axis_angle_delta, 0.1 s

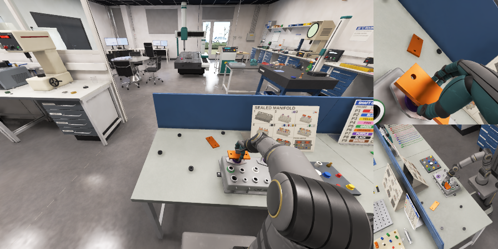R 489 -95 118, 1 0 -100, 100 0 1, 47, tips 13 8 105, 19 67 105, 5 67 105. Base. Camera 27 163 638, 81 4 -59, 5 -100 0

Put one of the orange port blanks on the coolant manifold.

position: 0.0 0.0 -1.3; rotation: 0.17 -0.98 0.01 0.3; gripper: 3.1; thumb: 0.1 2.0 -0.2; index: -0.1 -1.0 -0.1; middle: 0.0 -0.9 -0.2
base: 0.0 0.0 0.0
